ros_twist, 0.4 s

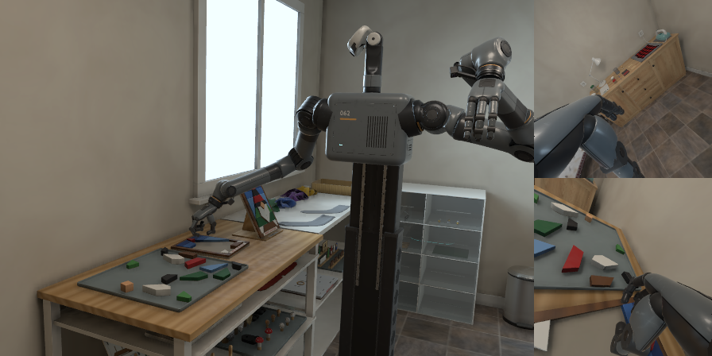R 161 -650 68, 1 2 -100, 80 -60 0, 18, tips 17 22 107, 26 70 109, 6 44 75, -13 41 66. L 479 371 558, 0 0 -100, -100 0 0, 96, tips 17 13 122, 29 -106 123, 6 -107 125, -18 -107 121. Base. Camera 1663 439 603, -87 -46 -15, -47 88 3

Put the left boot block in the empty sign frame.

right_twist: {linear: {x: 0.075, y: -0.015, z: 0.004}, angular: {x: 0.01, y: 0.01, z: -1.41}}
right_gripper: {position: 0.018}
right_thumb: {thumb_x: 0.000, thumb_y: 0.000, thumb_z: 0.000}
right_index: {index_x: 0.000, index_y: 0.000, index_z: 0.000}
right_middle: {middle_x: 0.000, middle_y: 0.000, middle_z: 0.000}
right_ring: {ring_x: 0.000, ring_y: 0.000, ring_z: 0.000}
left_twist: {linear: {x: 0.000, y: 0.000, z: 0.000}, angular: {x: 0.00, y: 0.00, z: 0.00}}
left_gripper: {position: 0.096}
left_thumb: {thumb_x: 0.000, thumb_y: 0.000, thumb_z: 0.000}
left_index: {index_x: 0.000, index_y: 0.000, index_z: 0.000}
left_middle: {middle_x: 0.000, middle_y: 0.000, middle_z: 0.000}
left_ring: {ring_x: 0.000, ring_y: 0.000, ring_z: 0.000}
cmd_vel: {linear: {x: 0.000, y: 0.000}, angular: {z: 0.000}}
